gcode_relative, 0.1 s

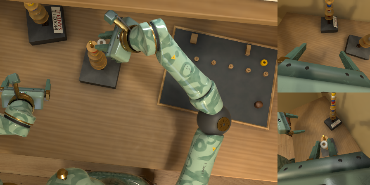R 620 15 327, 14 69 -71, 98 -20 0, 24. L 503 248 218, 64 24 -73, 8 -97 -24, 110. Base. Camera 323 -120 1154, 19 2 -98, 10 -100 0

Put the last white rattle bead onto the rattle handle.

T1 G91 G1 X2.0 Y9.3 Z-0.4 A0.0 B0.0 C0.0 S17.9
